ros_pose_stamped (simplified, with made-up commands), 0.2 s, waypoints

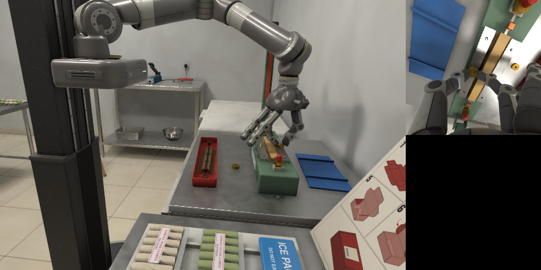R 647 6 100, 0 0 -100, -95 -30 0, 13, tips 0 -20 176, 30 117 164, 0 16 178, -30 116 164. Base. Camera 471 -794 366, -9 94 -32, 99 11 3
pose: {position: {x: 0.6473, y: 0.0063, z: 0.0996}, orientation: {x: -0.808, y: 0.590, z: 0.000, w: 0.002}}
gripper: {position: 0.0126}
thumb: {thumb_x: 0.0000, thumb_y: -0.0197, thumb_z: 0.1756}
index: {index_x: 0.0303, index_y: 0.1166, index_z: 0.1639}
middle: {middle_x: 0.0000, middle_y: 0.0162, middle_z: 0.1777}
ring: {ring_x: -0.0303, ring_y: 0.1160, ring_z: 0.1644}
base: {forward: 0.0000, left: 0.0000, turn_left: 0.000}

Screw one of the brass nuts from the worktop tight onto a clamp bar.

pose: {position: {x: 0.6474, y: 0.0064, z: 0.0977}, orientation: {x: -0.644, y: 0.765, z: 0.000, w: 0.002}}
gripper: {position: 0.0000}
thumb: {thumb_x: 0.0000, thumb_y: -0.0160, thumb_z: 0.1744}
index: {index_x: 0.0303, index_y: 0.1095, index_z: 0.1690}
middle: {middle_x: 0.0000, middle_y: 0.0108, middle_z: 0.1760}
ring: {ring_x: -0.0303, ring_y: 0.1116, ring_z: 0.1670}
base: {forward: -0.0001, left: 0.0000, turn_left: 0.000}
